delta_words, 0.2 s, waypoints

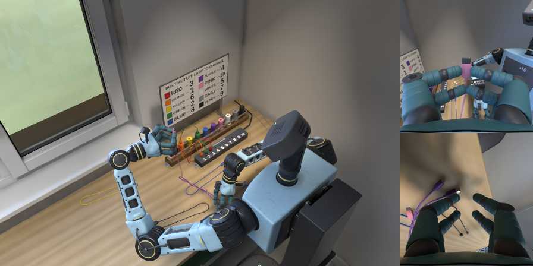R 71 1239 810, -24 92 -29, 25 -23 -94, 22, tips 18 -19 131, 19 19 131, -19 19 131, -19 -19 131. L -92 831 834, 86 0 50, 50 0 -86, 10, tips 19 13 108, 19 -14 109, -19 -7 109, -19 6 109. Base. Camera 1294, -1 70 71, 100 2 0

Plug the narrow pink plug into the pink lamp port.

R left 3 down 3 away 8 tipaway 12 ccw 32 tipleft 5 close 1t500500500i500501500m500500500r500500500 L right 0 tipaway 0 close 10t500498500i500503498m500504497r500496498 B500500500
